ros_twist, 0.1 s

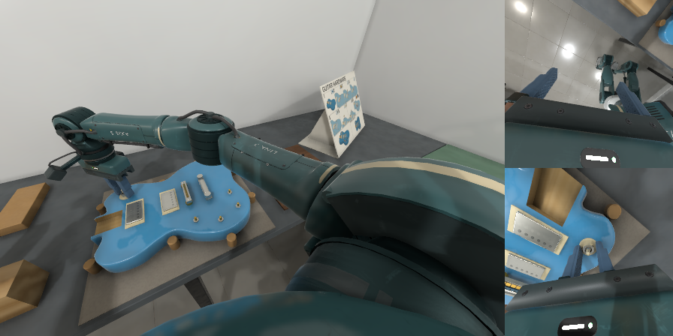R 600 -24 55, 0 1 -100, 86 51 0, 26. L 279 369 339, 0 0 -100, 0 -100 0, 110. Base. Head -43 39. Camera 92 -59 425, 56 -53 -63, -69 -73 0

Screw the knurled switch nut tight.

right_twist: {linear: {x: 0.000, y: -0.003, z: -0.002}, angular: {x: -0.03, y: -0.03, z: 2.20}}
right_gripper: {position: 0.026}
left_twist: {linear: {x: 0.000, y: 0.000, z: 0.000}, angular: {x: 0.00, y: 0.00, z: 0.00}}
left_gripper: {position: 0.110}
cmd_vel: {linear: {x: 0.000, y: 0.000}, angular: {z: 0.00}}
head: {pan: 0.00, tilt: 0.00}
